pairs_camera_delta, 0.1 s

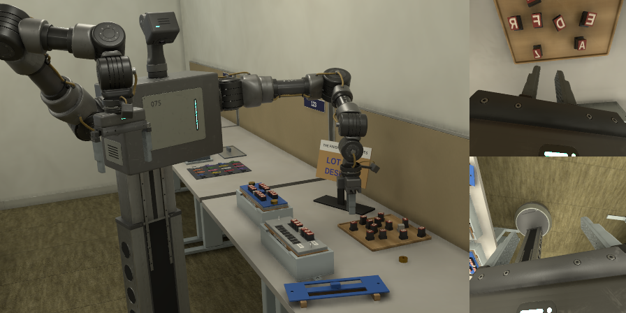R -258 12 1272, 6 96 26, -79 21 -58, 110. L 388 175 1804, 6 96 26, -2 26 -97, 27. Base. Camera 750, -6 -96 -26

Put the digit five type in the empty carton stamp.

R: position x=+0 y=+0 z=+0 | L: position x=+58 y=+4 z=+28 rotation rx=-1.3 ry=-19.3 rz=-5.1 | base forward=+0 left=+0 turn_left=+0.0
